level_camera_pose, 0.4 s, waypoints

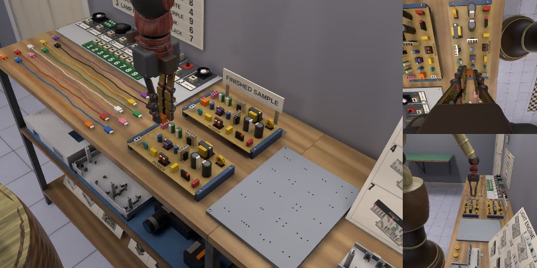R -89 577 741, 1 100 0, -70 0 -72, 15. Camera 668, 1 65 76, 100 -1 0
R478644435501600500430500428015

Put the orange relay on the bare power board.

R471652438500600500430500429000
